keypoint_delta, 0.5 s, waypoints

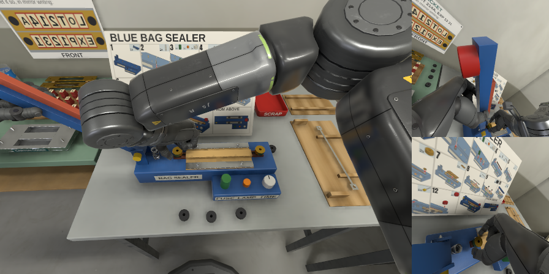R -67 357 258, -1 100 0, 63 1 77, 19, tips 15 24 124, 15 71 125, 6 43 70, -10 41 62, -21 39 56. L -290 207 248, 98 17 4, 4 0 -100, 16, tips 15 -25 124, 15 -66 126, 6 -45 62, -10 -43 55, -22 -41 51. Base. Head -4 40. Camera 450, 1 77 64, 100 -2 0

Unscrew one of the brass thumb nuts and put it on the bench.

R500502499494499543509499461t500500500i501499500m500500505r500500503l500500503 L500500500499501515501501486t502485497i502516496m500500500r500500500l500500500 B500500500
